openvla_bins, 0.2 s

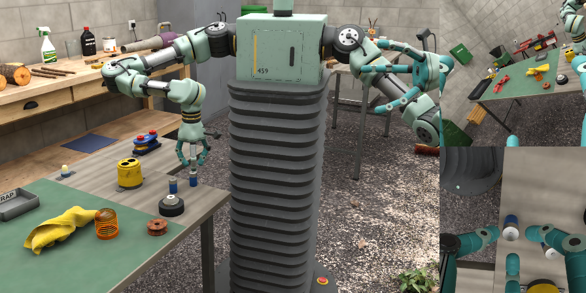R -86 57 1397, 1 92 38, -81 23 -53, 36, tips 0 -26 146, 22 13 146, -22 13 146. L 353 -161 965, -100 6 7, 5 -32 94, 142, tips 0 82 147, 71 -41 147, -71 -41 147. Base. Camera 661, -2 -93 -38

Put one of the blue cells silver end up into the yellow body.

127 139 134 128 128 128 63 128 127 128 128 128 128 128 128 128 128 128 128 128 128 128 255 128 128 128 128 128 128 128 128 128 128 128 128
